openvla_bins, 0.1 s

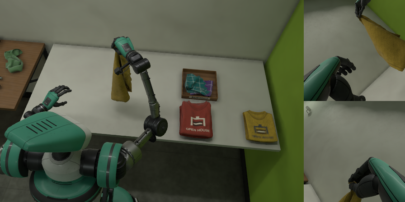R -184 -265 1295, -46 -13 88, -35 -88 -32, 0, tips 14 39 124, 21 49 125, 3 50 127, -13 47 121, -27 49 109. L -484 -26 1510, 51 -20 84, -39 82 43, 70, tips 15 -4 124, 21 -89 126, 4 -89 125, -13 -89 122, -27 -91 108. Base. Camera 2262, 2 -57 -82

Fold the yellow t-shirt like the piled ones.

129 127 128 128 134 136 0 128 128 128 128 128 128 128 128 128 128 128 128 128 128 128 128 128 128 128 128 128 186 128 128 128 128 128 128 128 128 128 128 128 128 128 128 128 128 128 128
